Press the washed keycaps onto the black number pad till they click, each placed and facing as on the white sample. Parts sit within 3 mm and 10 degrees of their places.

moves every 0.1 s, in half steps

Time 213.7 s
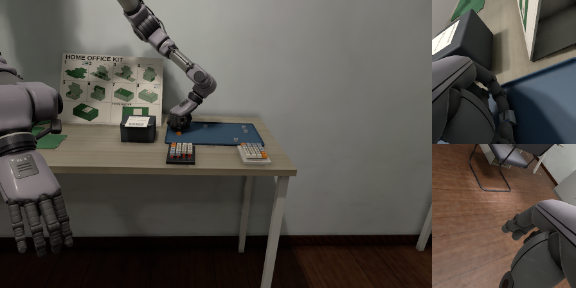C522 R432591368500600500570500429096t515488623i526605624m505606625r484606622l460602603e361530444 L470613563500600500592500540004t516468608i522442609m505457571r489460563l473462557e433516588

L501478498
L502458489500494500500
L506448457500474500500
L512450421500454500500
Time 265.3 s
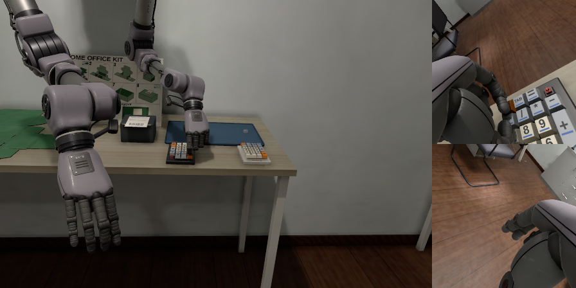C522 R453591373500600500557500418096t515488623i526605624m505606625r484606622l460602603e396530459 L486606493500600500477500597000t516466608i522444610m505457574r489460566l473463559e429535572

L500508500t500497500i500505500
L500512500t500496500i500505500
L500516500t500496500
L500516500t500496500
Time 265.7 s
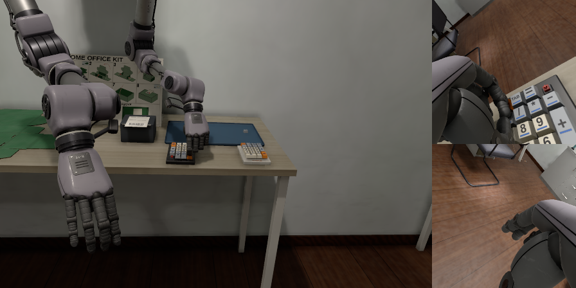C522 R453591373500600500557500418096t515488623i526605624m505606625r484606622l460602603e396530459 L487608493500600500477500597000t516462608i521450609m505457574r489460566l473463559e429535572

L500518500
L500522502t500497501
L499522502
hold
hold
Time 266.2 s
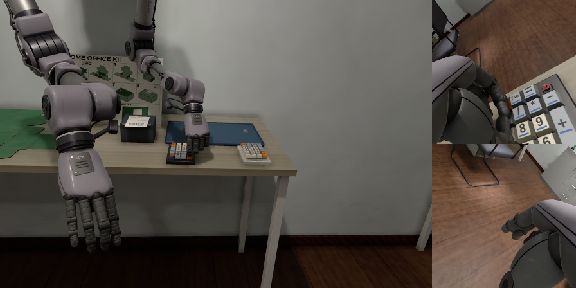C522 R453591373500600500557500418096t515488623i526605624m505606625r484606622l460602603e396530459 L487609493501600499477501597000t516461607i521451608m505457574r489460566l473463559e429535571

L499496502t500504502i501491502
L504472507502504501500t500509502i502485502
L528462538500522500500t500512503i502484501
L556466577500542500500t500509501
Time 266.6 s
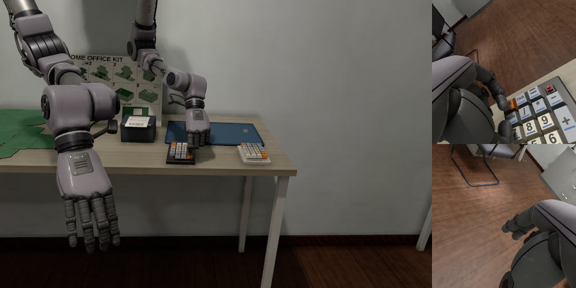C522 R452591372500600500557500418096t515488623i526605624m505606625r484606622l460602603e396530459 L488604496500600500483500599007t516469609i522437610m505457574r489460566l473463559e434534577

L575482603500556500500t500504500i500497500
L578492609500560500500t500501499i500501500
L579500612500564502500t500500499
L581500612500562502500
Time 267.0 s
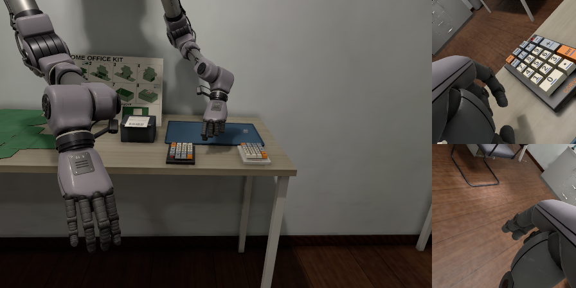C522 R453591373500600500557500418096t515488623i526605624m505606625r484606622l460602603e396530459 L503602518501600501524499597012t516473609i523434610m505457574r489460566l473463559e470518600

L583498611500562502500
L583498611500562502500
L580498610499562502500
L580498606499562502500
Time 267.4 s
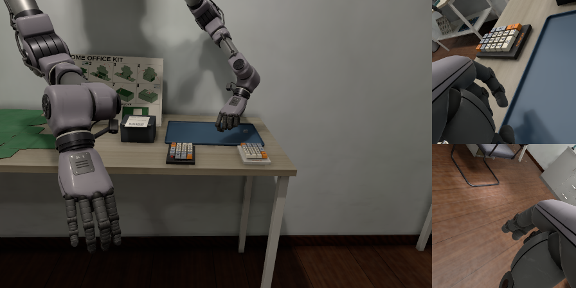C522 R453591373500600500557500418096t515488623i526605624m505606625r484606622l460602603e396530459 L520602540501600500563499578012t516473608i523435610m505457574r489460566l473463559e494502602

L578500609500562502500
L576502607502560500500
L566512593502552500500
L554522577502544501500
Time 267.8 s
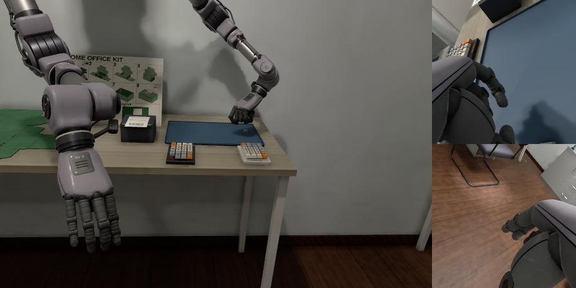C522 R453591373500600500557500418096t515488623i526605624m505606625r484606622l460602603e396530459 L535603562501600499589499546012t516473608i523435610m505457574r489460566l473463559e501504594

L530532546502528501500
L514534523502514501500
L504526507
L500512500502502500500
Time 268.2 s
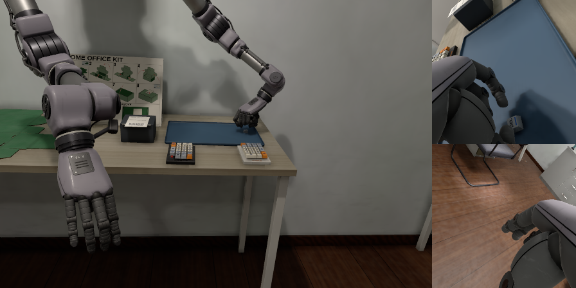C522 R453591373500600500557500418096t515488623i526605624m505606625r484606622l460602603e396530459 L539608568500600499594501534012t516473608i523435610m505457574r489460566l473463559e501512584

L500502500
hold
hold
L500508500500502500500
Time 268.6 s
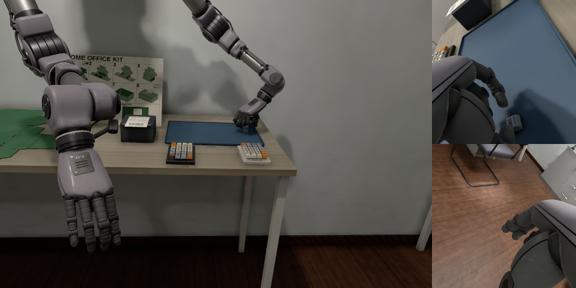C522 R453591373500600500557500418096t515488623i526605624m505606625r484606622l460602603e396530459 L539609568500600500594500534012t516473608i523435610m505457574r489460566l473463559e501512584

L500518500500504500500
L498522499500504500500
L500516498t500499500i500502500
L500510502t500496500i500505500
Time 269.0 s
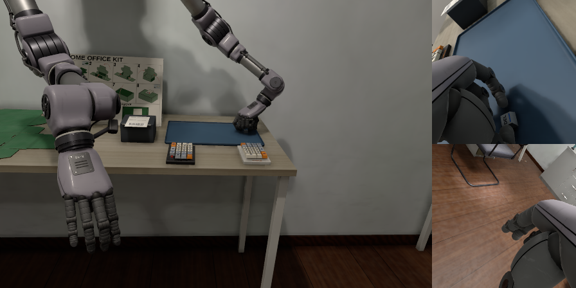C522 R453591373500600500557500418096t515488623i526605624m505606625r484606622l460602603e396530459 L539612568500600500595500531012t516472608i523435610m505457574r489460566l473463559e501515579

L500506502i500505500
Lt500496500i500505500
Li500505500
Lt500498500i500505500
